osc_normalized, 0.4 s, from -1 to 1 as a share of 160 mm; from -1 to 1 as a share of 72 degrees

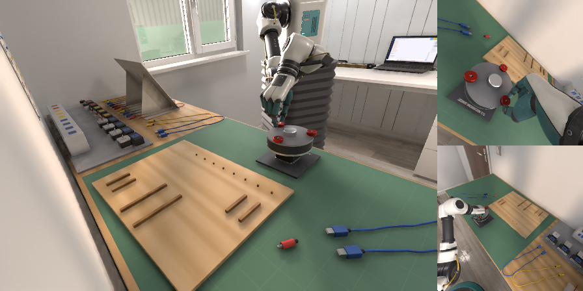R 577 -373 105, -1 -1 -100, 57 -82 0, 8, tips 15 30 124, 16 62 125, 7 45 62, -10 43 56, -22 42 50. Base. Camera 1175 -651 387, -87 12 -48, 19 98 -9

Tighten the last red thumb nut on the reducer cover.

[0.012, 0.019, 0.000, 0.005, -0.004, -0.001, 0.82, -0.052, -0.181, 0.069, -0.030, 0.176, 0.073, 0.000, 0.000, 0.000, 0.000, 0.000, 0.000, 0.000, 0.000, 0.000, 0.000, 0.000, 0.000]
